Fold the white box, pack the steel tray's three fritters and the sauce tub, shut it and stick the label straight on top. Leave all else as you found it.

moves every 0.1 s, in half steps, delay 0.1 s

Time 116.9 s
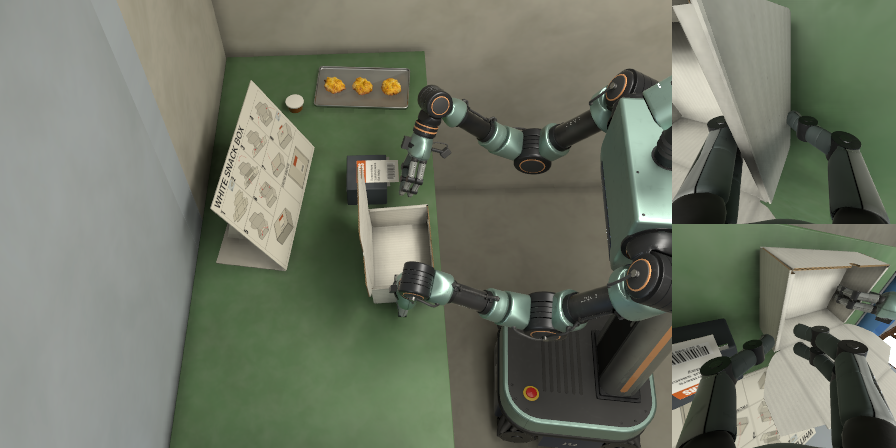C556 R523864520467578447516450415020t500481645i512518646m488518646e608861542 L515890455489594532492531405005t500510643i512489645m488489645e595863424

hold
hold
hold
hold
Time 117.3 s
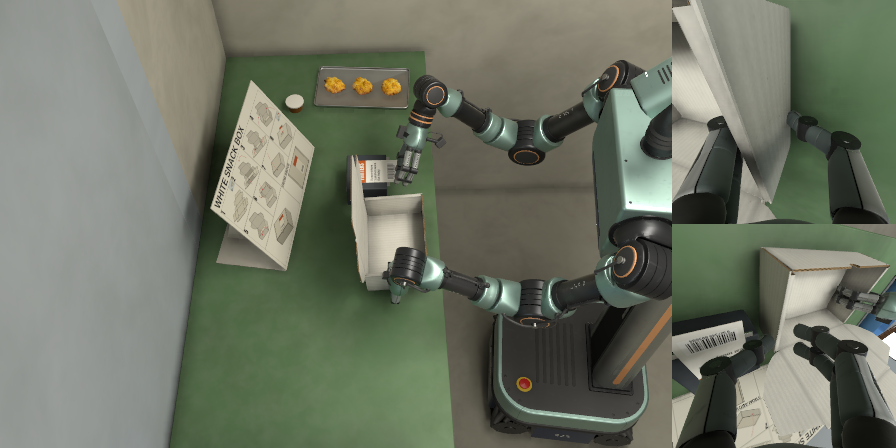C556 R521863526466578448515450415020t500481645i512518646m488518646e607861547 L513890461489594532491531405005t500510643i512489645m488489645e592863430

hold
hold
hold
hold
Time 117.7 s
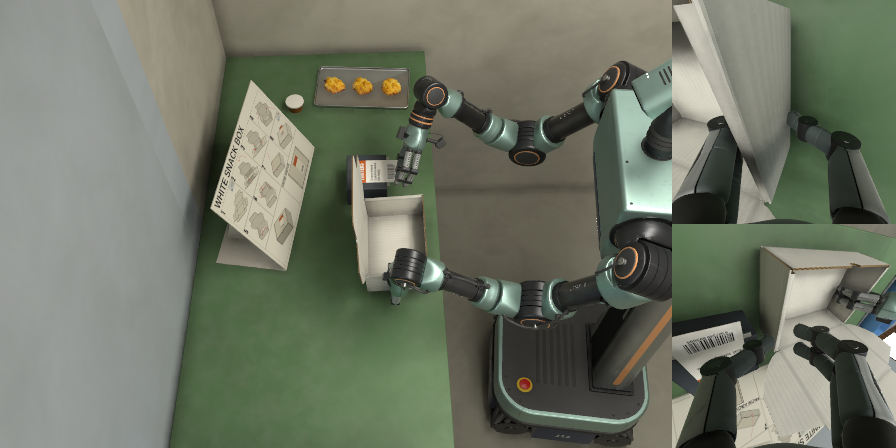C556 R521864526466578448515450415020t500481645i512518646m488518646e607861546 L513890461489594532491531405005t500510643i512489645m488489645e592863429

hold
L503500501t500489495i500508497m500510496
L503498501t500496498i500503499m500504499
L501498502502500499500t500501500i500499500m500499500
L501494502
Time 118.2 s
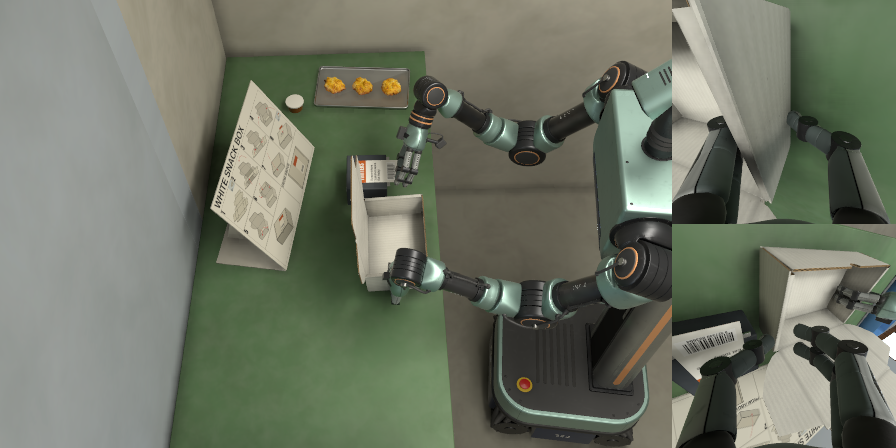C556 R521864526466578448515450415020t500481645i512518646m488518646e607861547 L513890461489594532491531405005t500511643i512488645m488489645e592863430

L501478497505498503500t500501500i500499500m500499500
L503460495508498504500t500502500i500498500m500498500
L506444494509498508500t500505500i500495500m500495500
L511434496509500510500t500508501i500495500m500493500
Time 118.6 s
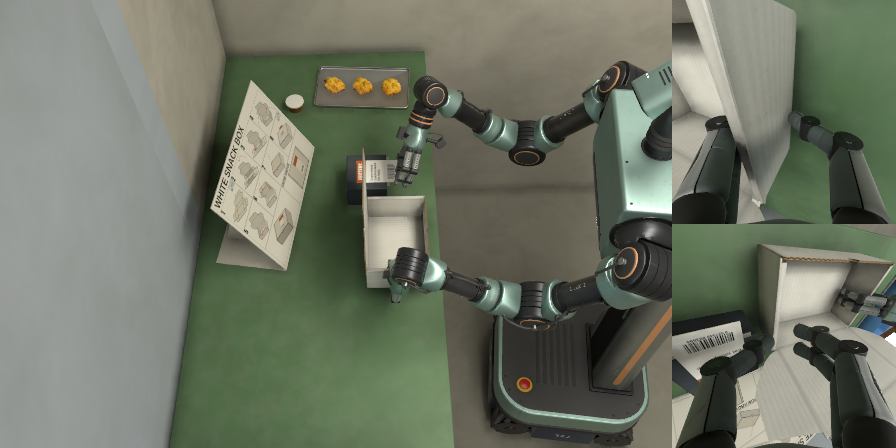C556 R521864526466578448515450415020t500481645i512518646m488518646e607861547 L513885461488593535492534406010t500513644i512486646m488486646e592863429

L514436497512500511500t500506501i500495500
L515446495512498511500i500497501
L515458489510498511500t500502501m500499501
L514466485508498510500
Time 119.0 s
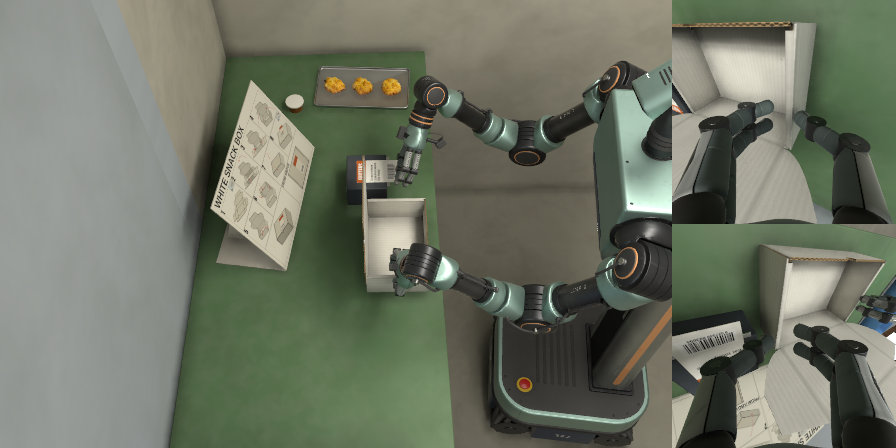C556 R521864526466578448515450415020t500481645i512518646m488518646e607861547 L515872460480589542490540409023t500520644i512481646m488480646e592864427

L509480489504500507500
hold
hold
hold
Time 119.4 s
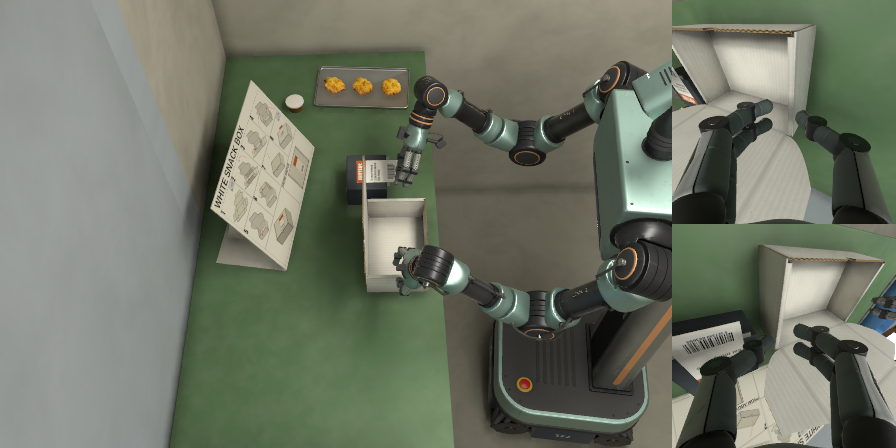C556 R521864526466578448515450415020t500481645i512518646m488518646e607861547 L517867458475586545488543410025t500522645i512480647m488480647e593865424

L502500499
hold
L502498499
hold
hold
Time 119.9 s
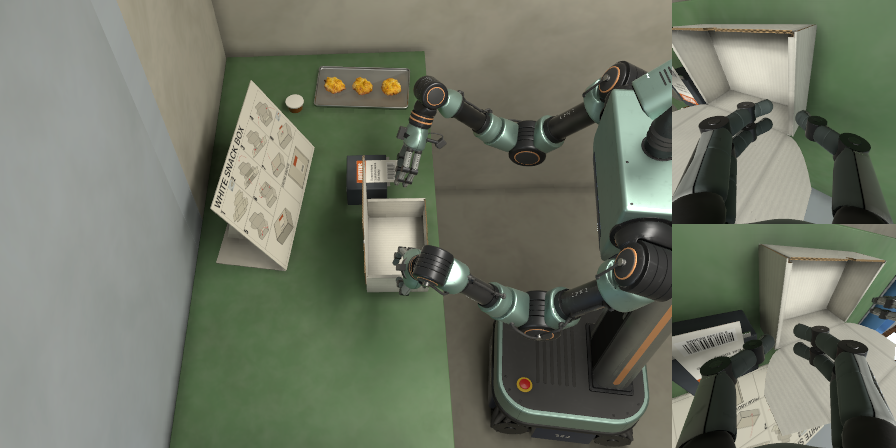C556 R521864526466578448515450415020t500481645i512518646m488518646e607861547 L516867458476586545488543410025t500522645i512480647m488480647e593865424

hold
R513504527502512493500 L493496485506502506500
R525508555504524488500t500499500i500501500m500502500 L486492469510504511500
R534510571505530484500 L484490457511506513500
R535510575505532484500t500499500 L485488461511506513500
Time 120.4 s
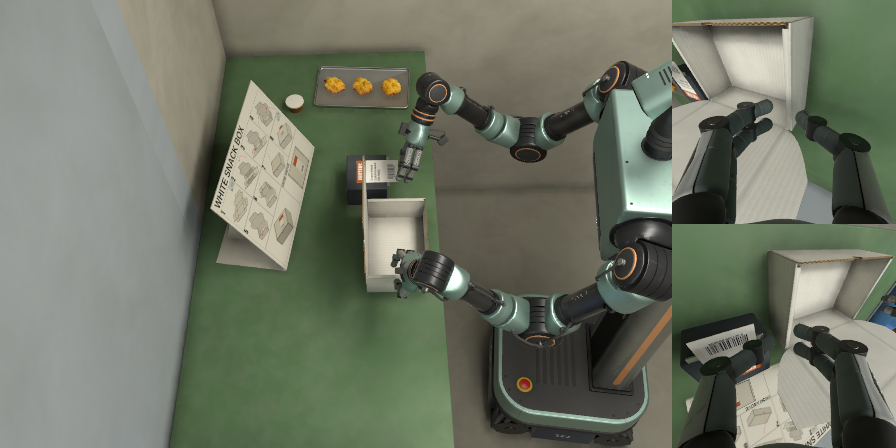C556 R523864531466581452506451413021t500481645i512519646m488518646e609861551 L515866455473583548485546412025t500522645i512480647m488480647e593866417

R534510577505534484500 L490492476507504508500
R535510579504534482500t500498500i500502500m500502500
R535510579504534482500t500498500
R536512577505534484500
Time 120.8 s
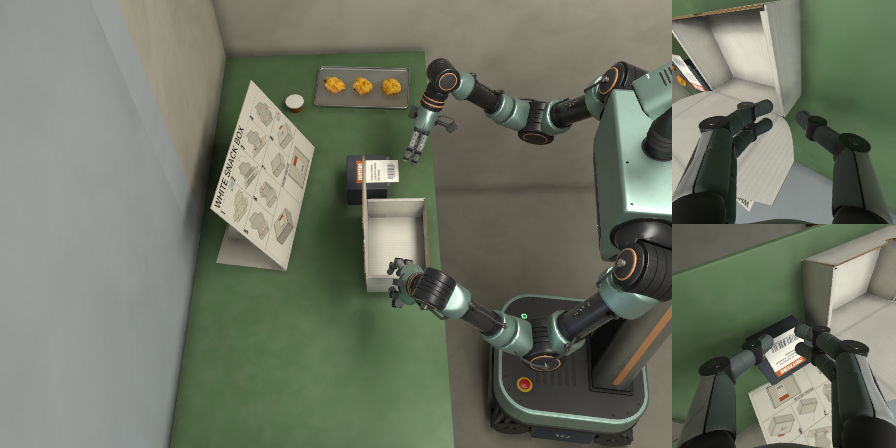C556 R530866548466586463478455413023t500479645i512520646m488520646e617859564 L512864450470579553480549415025t500522645i512480647m488480647e592866406

R536510577505534484500
R536510577505534484500t500498500i500502500m500502500
R536510577505534484500
R535510575505534484500t500495500i500505500m500504500
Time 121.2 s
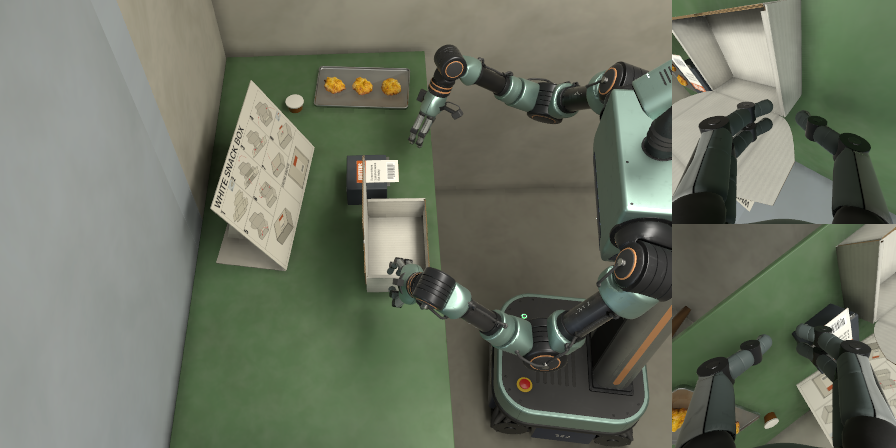C556 R538869565469592475452462421027t500477645i512521646m488522646e625854577 L512864450470579553480549415025t500522645i512480647m488480647e592866406

R535510575505532484500t500488500i500512500m500512500
R535510575506534485500t500481500i500520500m500519500
R537510574506534485500t500482500i500518500m500518500
R540508575506534485500i500512500m500512500
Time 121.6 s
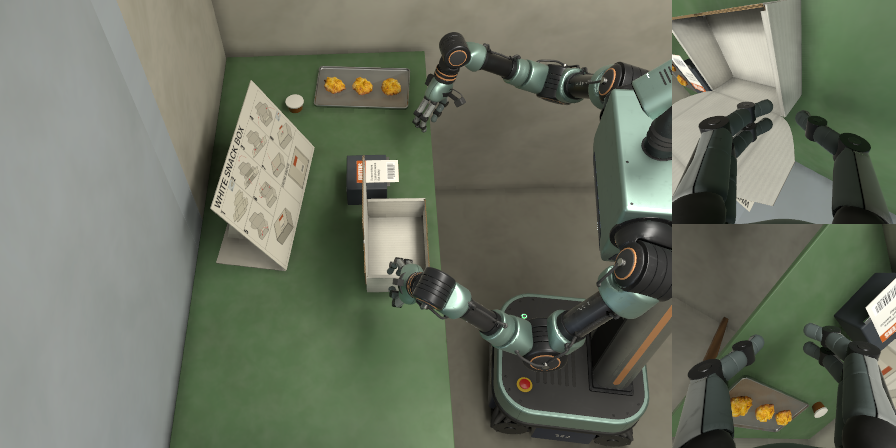C556 R544870579474595484433470432043t500469645i512529646m488530647e632847587 L512864450470579553480549415025t500522645i512480647m488480647e592866406

R537508574506534485500
R537508572506534485500
R540510575506536485500
R539510573506536487500
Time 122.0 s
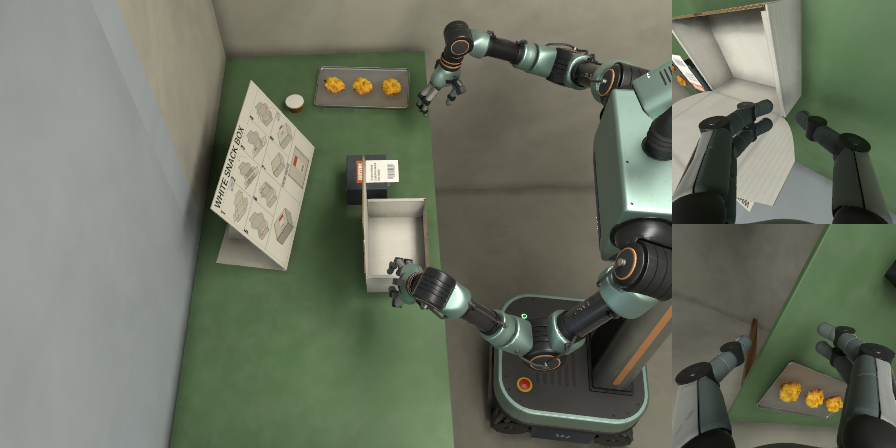C556 R553873598483598494413482454073t500454645i512544647m488544647e638839594 L512864450470579553480549415025t500522645i512480647m488480647e592866406

R541508573507536489500
R542508575507536489500
R541508573505534490500
R541508573505534490500
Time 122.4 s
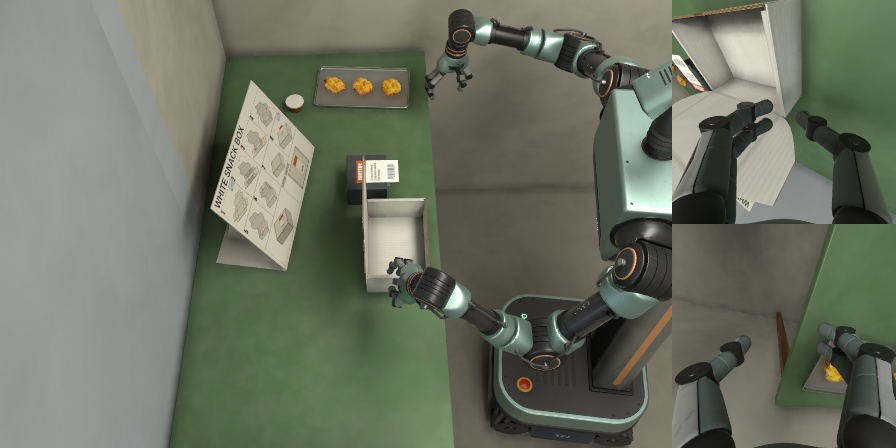C556 R560874612490600501404491475073t500454645i512545647m488544647e643832599 L512864450470579553480549415025t500522645i512480647m488480647e592866406

R542508568505534490500
R537506560506530492500
R522504535504518494500
R511502513
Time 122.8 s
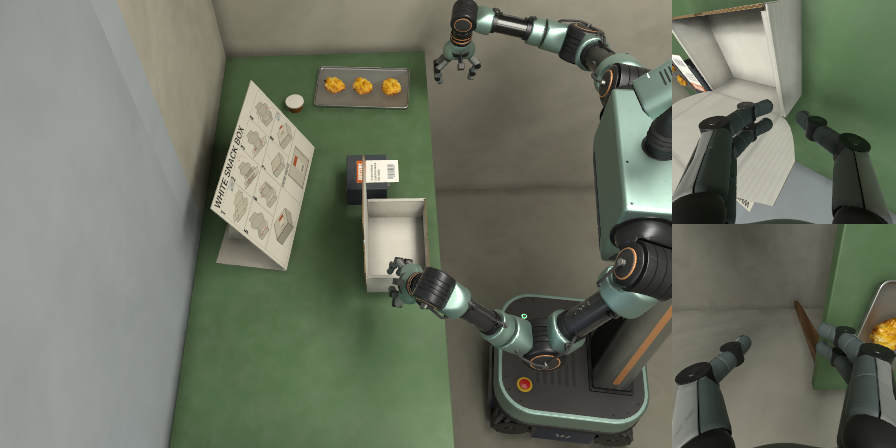C556 R570876628499600506400499502073t500454645i512545647m488545647e645827601 L512864450470579553480549415025t500522645i512480647m488480647e592866406

hold
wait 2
R501500497
R501498497
hold
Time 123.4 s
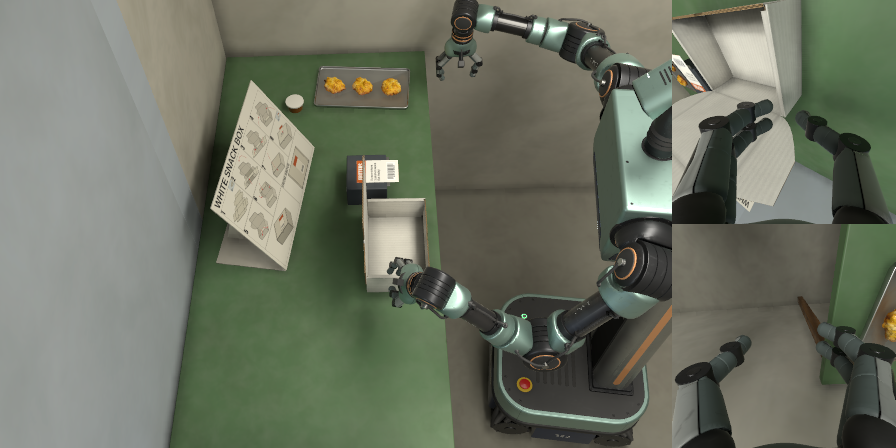C556 R571876630501600507400500505073t500454645i512545647m488545647e645827601 L512864450470579553480549415025t500522645i512480647m488480647e592866406

hold
hold
B499498503
B495491511
B491480522
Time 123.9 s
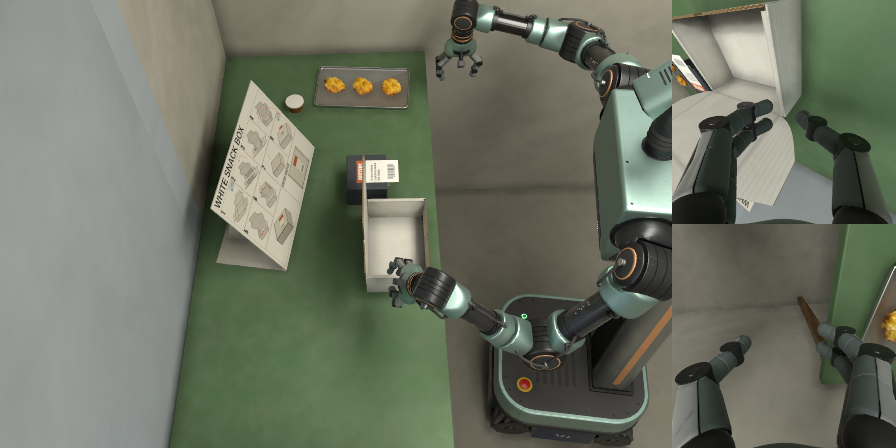C556 R570876630501600507400500504073t500454645i512545647m488545647e645827602 L512864450469579553480549415025t500522645i512480647m488480647e592866406

B486468534
B482459544
B478450553
B477445559
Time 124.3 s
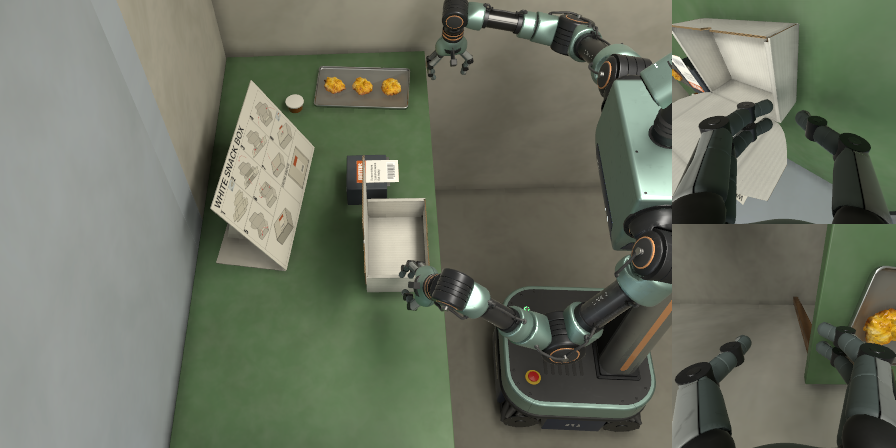C556 R563876632500600507400500495073t500454645i512545647m488545647e640827611 L522864448465579550488549414025t500522645i512480647m488480647e605866412

B476441564
B475438568
B475439567
B476440566
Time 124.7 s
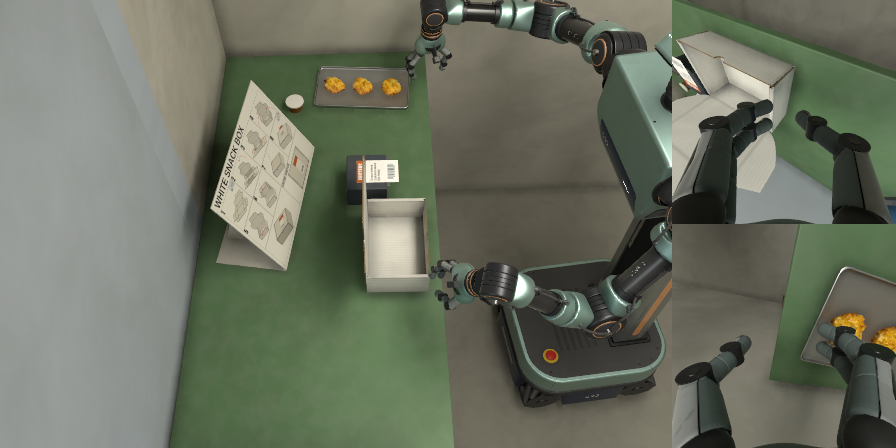C556 R549876636499600507402500479073t500454645i512545647m488545647e627827629 L538864446457579543502549413025t500522645i512480647m488480647e630866426

B477443562
B479450554
B482458547
B485466538
